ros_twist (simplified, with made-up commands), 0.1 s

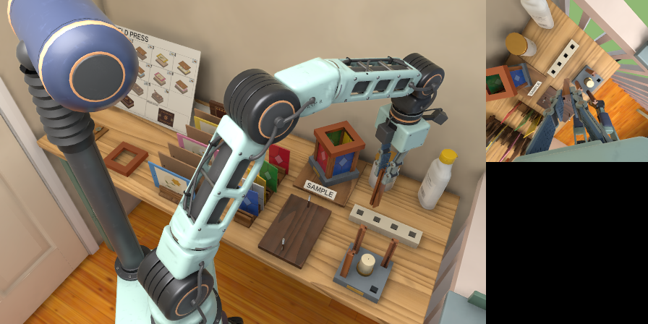R 540 211 1115, 0 0 -100, 23 -97 0, 16. Base. Camera 117 -354 1846, 9 67 -73, 98 -17 -3

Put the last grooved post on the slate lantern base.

twist: {linear: {x: -0.056, y: -0.246, z: 0.003}, angular: {x: -0.01, y: 0.00, z: -0.99}}
gripper: {position: 0.001}
cmd_vel: {linear: {x: 0.000, y: 0.000}, angular: {z: 0.00}}
